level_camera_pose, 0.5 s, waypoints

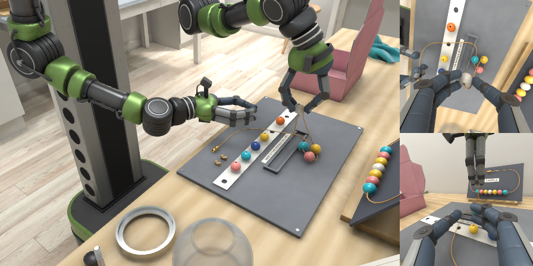R 126 439 702, 98 0 -18, -18 0 -98, 14, tips 0 -16 145, 12 15 146, -12 15 146. L 230 387 644, 0 100 1, 91 1 -42, 16, tips 0 17 146, 12 -16 146, -12 -15 147. Base. Camera 523, 0 59 81, 100 0 0
R532610425598500482482500402014t500500500i500500500m500500500 L558597411500600501591501458016t500500500i500500500m500500500 B500500500

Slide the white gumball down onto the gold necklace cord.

R544610406596500472472500404015i500501500 L556597402500600500591500458002t500495499i500502499m500505498
